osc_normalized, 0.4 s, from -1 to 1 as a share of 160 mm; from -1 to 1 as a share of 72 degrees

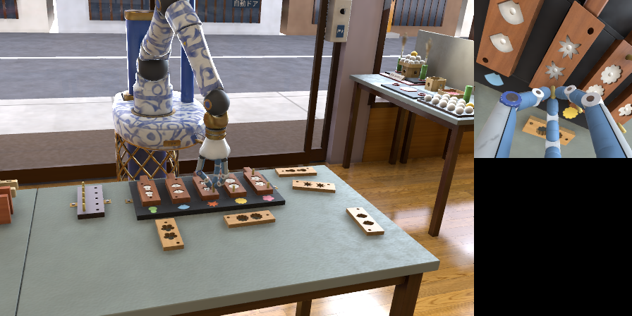R 483 118 63, -2 1 -100, 0 100 1, 9, tips 0 -13 145, 11 6 146, -11 5 146. Base. Camera 1715 -233 664, -88 30 -37, 30 95 5

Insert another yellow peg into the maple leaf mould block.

[-0.012, -0.002, 0.070, -0.005, -0.005, 0.000, 0.84, 0.000, -0.002, 0.008, 0.007, 0.003, 0.000, -0.007, 0.004, 0.001, 0.000, 0.000, 0.000]
